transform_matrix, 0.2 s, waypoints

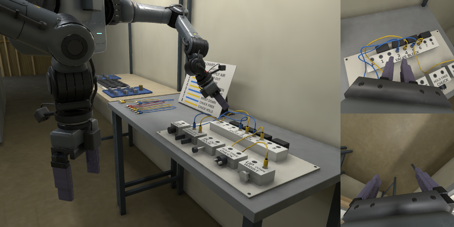R 261 -383 157, 0 0 -100, 0 100 0, 94. L 535 282 162, 62 16 -77, 24 -97 0, 22. Base. Camera 549 -805 456, -21 93 -30, 97 23 1
right matrix: -1.000 0.001 0.000 0.261 0.001 1.000 0.002 -0.383 0.000 0.002 -1.000 0.157; gripper: 0.094
left matrix: 0.748 0.238 0.620 0.535 0.181 -0.971 0.155 0.282 0.639 -0.004 -0.769 0.162; gripper: 0.022
base: 0.000 0.000 0.000

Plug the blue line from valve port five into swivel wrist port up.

right matrix: -1.000 0.000 0.000 0.261 0.000 1.000 0.000 -0.383 0.000 0.000 -1.000 0.157
left matrix: 0.844 0.138 0.518 0.509 0.114 -0.990 0.078 0.303 0.524 -0.006 -0.852 0.164
